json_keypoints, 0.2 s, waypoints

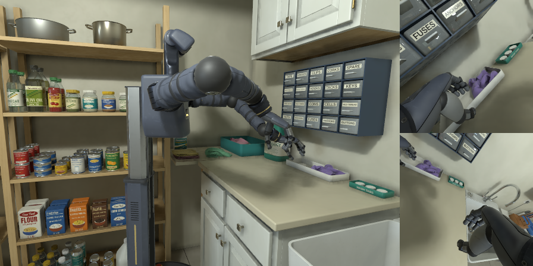R 502 -195 1122, 0 0 -100, 100 1 0, 39, tips 15 20 124, 21 74 125, 4 74 125, -13 74 122, -28 76 109. L 699 173 1005, 42 2 -91, -91 -5 -42, 42, tips 15 -18 124, 21 -75 126, 4 -75 126, -13 -76 122, -27 -78 110. Base. Camera 288 -1078 1286, -9 99 -13, 100 10 1
{"right": {"points": [502.0, -195.5, 1241.7, 472.3, -195.5, 1121.8, 530.9, -195.0, 1121.6], "thumb": [15.2, 20.2, 124.2], "index": [21.2, 73.7, 125.1], "middle": [3.8, 74.0, 124.9], "ring": [-12.6, 74.2, 122.0], "little": [-27.6, 76.0, 109.4]}, "left": {"points": [648.8, 170.2, 1113.5, 671.0, 171.5, 991.6, 727.3, 174.6, 1017.7], "thumb": [14.8, -18.2, 124.5], "index": [21.0, -75.4, 125.7], "middle": [3.7, -75.3, 125.6], "ring": [-13.0, -76.2, 121.9], "little": [-27.4, -77.7, 109.5]}, "base": [0.0, 0.0, 0.000]}

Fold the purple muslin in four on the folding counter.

{"right": {"points": [501.7, -195.7, 1241.9, 472.0, -195.6, 1122.0, 530.6, -195.1, 1121.8], "thumb": [15.3, 20.0, 124.2], "ring": [-12.6, 74.2, 121.9], "little": [-27.5, 75.9, 109.3]}, "left": {"points": [657.5, 167.3, 1110.4, 681.7, 167.7, 988.9, 737.4, 169.8, 1015.8], "thumb": [14.9, -18.0, 124.5], "middle": [3.7, -75.4, 125.6], "ring": [-12.9, -76.3, 121.8], "little": [-27.4, -77.9, 109.5]}}
